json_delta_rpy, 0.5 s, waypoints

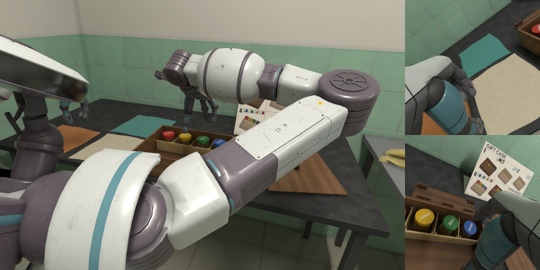R 686 -216 974, 1 -1 -100, 86 -52 2, 119, tips 21 -14 152, 29 126 155, 6 130 155. L 680 277 958, 0 0 -100, -98 20 0, 48, tips 21 -24 153, 30 -92 154, 6 -92 154. Base. Camera -165 -346 1334, 89 12 -43, 14 -99 3

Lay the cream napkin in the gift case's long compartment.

{"right": {"position": {"x": 0.4, "y": -0.1, "z": -0.3}, "thumb": {"thumb_x": 0.1, "thumb_y": 0.3, "thumb_z": 0.1}, "index": {"index_x": 0.2, "index_y": 3.7, "index_z": -1.4}, "middle": {"middle_x": 0.1, "middle_y": 0.3, "middle_z": 0.0}}, "left": {"position": {"x": 0.4, "y": 0.1, "z": -0.5}, "thumb": {"thumb_x": 0.0, "thumb_y": 0.4, "thumb_z": 0.2}, "index": {"index_x": 0.0, "index_y": -0.1, "index_z": -0.2}, "middle": {"middle_x": 0.0, "middle_y": -0.2, "middle_z": 0.1}}, "base": {"forward": -2.9, "left": 57.4, "turn_left": -4.3}}
